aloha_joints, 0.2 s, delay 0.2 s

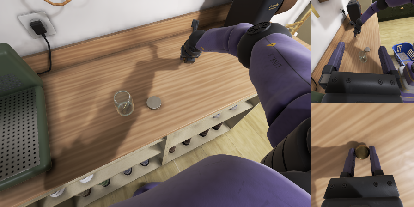R joints 83 45 -120 49 -101 29 50, 502 -391 27, 51 -26 -82, -46 -89 0, 27. L joints 31 44 9 112 128 -81 120, 317 139 334, 9 -99 -7, -94 -6 -34, 68. Torso joints 390. Camera 102 -33 460, 48 -25 -84, -46 -89 0
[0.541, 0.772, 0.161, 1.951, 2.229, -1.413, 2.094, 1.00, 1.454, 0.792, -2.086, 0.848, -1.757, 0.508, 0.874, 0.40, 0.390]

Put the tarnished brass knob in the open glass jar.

[0.540, 0.772, 0.161, 1.952, 2.229, -1.413, 2.095, 1.00, 1.609, 0.886, -2.101, 1.098, -1.798, 0.652, 0.854, 0.00, 0.390]
